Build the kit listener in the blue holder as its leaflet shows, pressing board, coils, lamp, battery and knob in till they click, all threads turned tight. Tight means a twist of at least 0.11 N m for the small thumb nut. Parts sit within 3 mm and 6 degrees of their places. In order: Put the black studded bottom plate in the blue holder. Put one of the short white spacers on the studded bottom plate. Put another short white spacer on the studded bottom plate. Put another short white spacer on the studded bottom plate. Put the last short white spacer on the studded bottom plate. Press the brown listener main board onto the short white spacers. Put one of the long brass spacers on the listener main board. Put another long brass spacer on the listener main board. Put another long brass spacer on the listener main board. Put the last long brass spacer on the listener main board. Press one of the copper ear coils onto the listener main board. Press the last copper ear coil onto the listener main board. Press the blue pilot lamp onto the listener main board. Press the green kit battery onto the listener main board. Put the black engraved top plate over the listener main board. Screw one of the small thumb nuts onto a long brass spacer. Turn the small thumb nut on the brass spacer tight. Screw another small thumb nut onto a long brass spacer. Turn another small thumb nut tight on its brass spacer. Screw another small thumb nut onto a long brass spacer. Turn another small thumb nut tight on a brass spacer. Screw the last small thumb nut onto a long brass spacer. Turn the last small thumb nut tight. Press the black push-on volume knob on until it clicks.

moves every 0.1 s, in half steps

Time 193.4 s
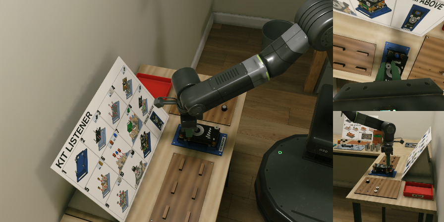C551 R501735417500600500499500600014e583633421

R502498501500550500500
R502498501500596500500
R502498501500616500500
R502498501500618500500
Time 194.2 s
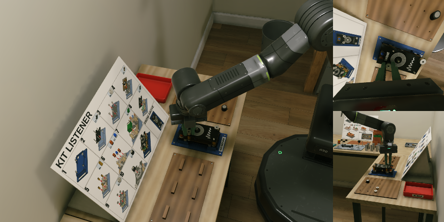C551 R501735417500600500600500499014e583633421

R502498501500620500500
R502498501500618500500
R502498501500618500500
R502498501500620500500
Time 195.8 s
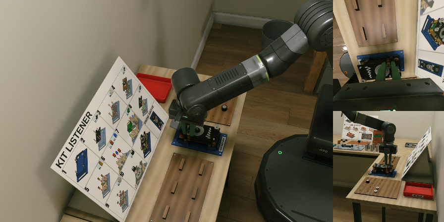C551 R501735417500600500411500545014e583634421

R502498501500618500500
R502498501500610500500
R502498501500570500500
hold
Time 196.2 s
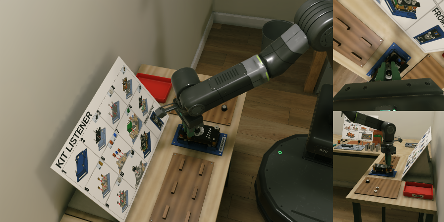C551 R501735417500600500455500589014e583634421

R502498501500504500500
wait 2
R502498501500500500510
R502498501500500500507
hold
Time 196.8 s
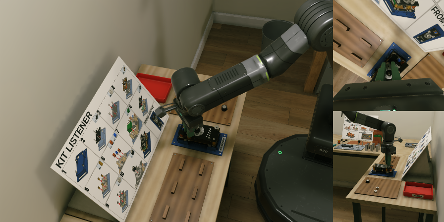C551 R501735417500600500456500590019e583634421

hold
R502498501500492500500
R503498499500450500500
R503498499499406502500
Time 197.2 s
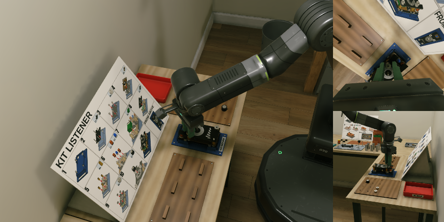C551 R501735417500600500442500582021e583634421

R502500501499384502500
R504498502500382500500
R504498502500382500500
R502498501500380500500
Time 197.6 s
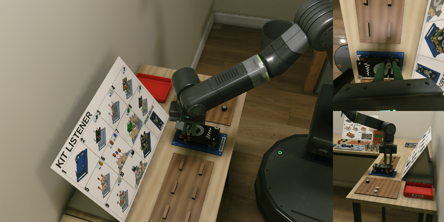C551 R501735417500600500400500508021e583633421

R502498501500380500500
R503498499500382500500
R503498499500382500500
R502498501500382500500
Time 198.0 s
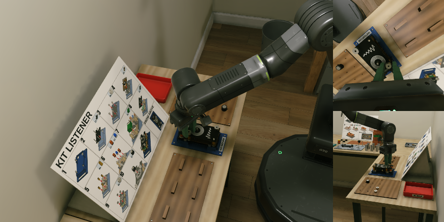C551 R501735417500600500432500427021e583634421

R502498501500382500500
R502498501500382500500
R502500501500382500500
R502500501500380500500
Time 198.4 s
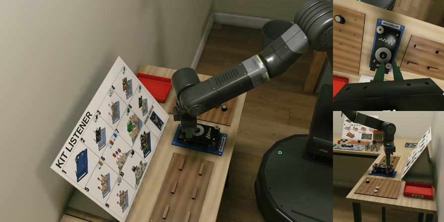C551 R501735417500600500504500400021e583634421

R502498501500380500500
R502498501500382500500
R502498501500382500500
R502498501500382500500
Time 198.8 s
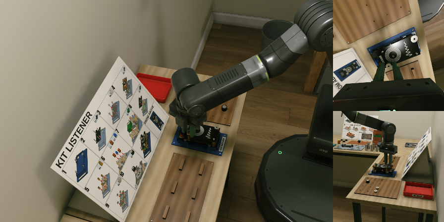C551 R501735417500600500587500450021e583634421

R503498499499382502500
R504498500499390502479
R504498502500430500500
hold
